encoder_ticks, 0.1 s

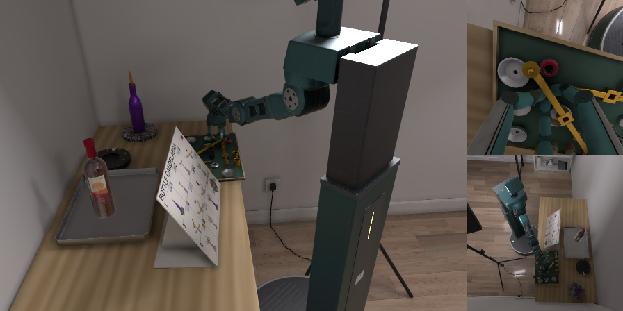R joints 13 55 32 -30 -59 -128, 666 -181 25, 0 0 -100, -58 82 0, 5, tips 0 -7 149, 16 9 153, -6 3 149. Torso joints 577. Base. Camera -511 856 901, 61 -59 -52, -70 -71 -2
2192,2676,2408,1701,1377,587,5,0,-7,149,16,9,153,-6,3,149,577,0,0,2048

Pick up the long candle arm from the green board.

2192,2670,2436,1708,1359,574,8,0,6,141,-13,-8,134,14,-7,134,577,0,0,2048
